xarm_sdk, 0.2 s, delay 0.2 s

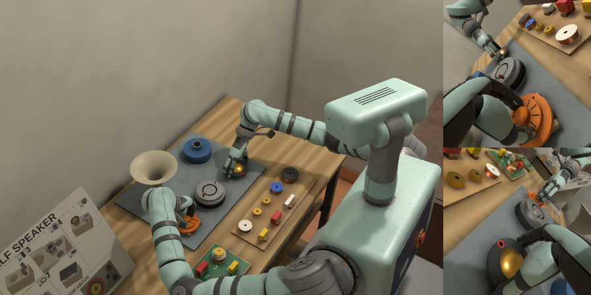R 547 -206 30, 0 2 -100, 8 100 2, 81, tips 13 -10 103, 18 89 104, 3 90 105. L 543 76 48, 0 0 -100, -10 99 0, 38, tips 12 -14 104, 18 -64 105, 4 -64 105. Base. Camera -82 744 1236, 42 -58 -70, -81 -58 -1
right.set_servo_cartesian([547.4, -206.4, 30.0, 179.1, -0.2, 175.7])
right.set_gripper_position(850)
right.move_thumb(12.7, -10.4, 103.3)
right.move_index(17.8, 89.0, 104.3)
right.move_middle(3.4, 89.6, 105.3)
left.set_servo_cartesian([543.3, 75.8, 47.8, 179.9, -0.1, -174.2])
left.set_gripper_position(398)
left.move_thumb(12.4, -13.9, 104.1)
left.move_index(17.7, -64.2, 105.2)
left.move_middle(3.5, -64.3, 104.8)
base.move(0.0, 0.0, 0.0)

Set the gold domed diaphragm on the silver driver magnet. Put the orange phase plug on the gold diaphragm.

right.set_servo_cartesian([547.6, -206.4, 30.2, 179.1, -0.2, 175.7])
right.set_gripper_position(729)
right.move_thumb(12.6, 0.6, 104.3)
right.move_index(17.8, 78.0, 105.3)
right.move_middle(3.4, 78.6, 105.3)
left.set_servo_cartesian([543.7, 74.9, 48.2, 179.9, -0.1, -174.2])
left.set_gripper_position(305)
left.move_thumb(12.4, -18.7, 104.1)
left.move_index(17.7, -59.7, 105.1)
left.move_middle(3.5, -60.4, 104.8)
